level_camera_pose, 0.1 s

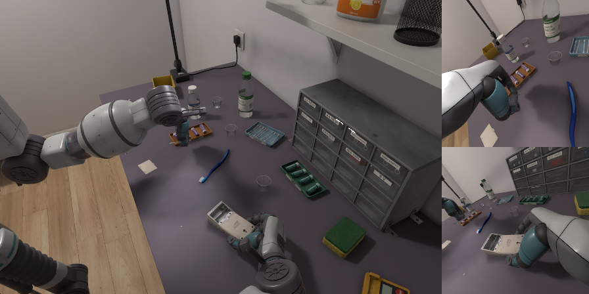R 35 686 458, -58 62 53, 67 0 74, 37, tips 22 19 153, 22 96 155, 9 56 78. L -144 649 792, 6 100 -1, 12 -1 -99, 0, tips 24 -49 133, 28 -65 135, 9 -54 84. Camera 703, -2 65 76, 100 3 0
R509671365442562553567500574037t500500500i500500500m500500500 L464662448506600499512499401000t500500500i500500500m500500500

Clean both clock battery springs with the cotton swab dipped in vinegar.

R509671365442562553567501574022t504534493i505465491 L471654458519598499505498400000t501495498i501505498m500500497
